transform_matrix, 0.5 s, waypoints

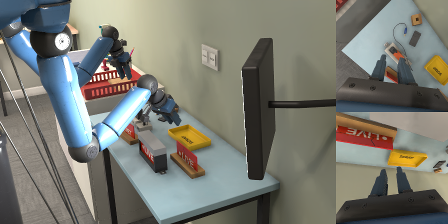R 544 -129 175, 56 11 -82, -25 97 -5, 25. L 601 336 237, 30 7 -95, 41 -91 7, 30. Base. Camera -304 -1336 824, 52 76 -38, 81 -58 -5
right matrix: -0.788 -0.254 0.561 0.544 -0.236 0.966 0.106 -0.129 -0.569 -0.049 -0.821 0.175; gripper: 0.025
left matrix: 0.861 0.413 0.298 0.601 0.413 -0.908 0.065 0.336 0.297 0.067 -0.952 0.237; gripper: 0.030
base: 0.000 0.000 0.000

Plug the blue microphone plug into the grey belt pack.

left matrix: 0.861 0.413 0.297 0.601 0.413 -0.908 0.065 0.335 0.297 0.067 -0.953 0.237
base: 0.075 0.008 0.000
